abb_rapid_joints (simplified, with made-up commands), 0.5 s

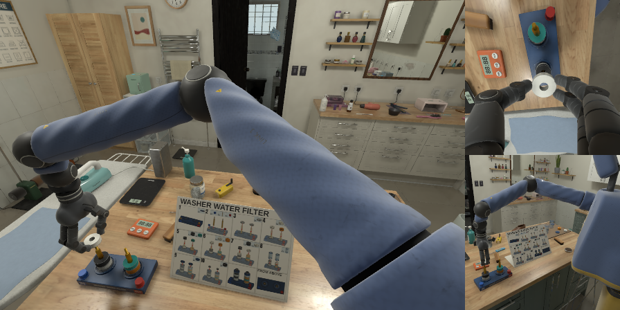R joints 103 -11 -110 78 -70 17 35, 718 313 187, 0 0 -100, -82 57 0, 39, tips 0 -31 177, 15 31 178, -15 32 178. Torso joints 807. Base. Camera 146 -23 787, 83 -22 -51, -25 -97 0
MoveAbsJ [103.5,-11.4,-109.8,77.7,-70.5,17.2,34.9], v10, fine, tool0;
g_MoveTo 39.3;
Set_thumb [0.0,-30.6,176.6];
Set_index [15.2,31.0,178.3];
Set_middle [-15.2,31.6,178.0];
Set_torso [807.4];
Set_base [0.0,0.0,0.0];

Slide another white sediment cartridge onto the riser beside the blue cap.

MoveAbsJ [99.8,-11.9,-111.7,76.5,-68.7,14.4,34.5], v150, fine, tool0;
g_MoveTo 24.4;
Set_thumb [0.0,-20.0,173.7];
Set_index [15.2,22.3,176.3];
Set_middle [-15.2,23.8,176.1];
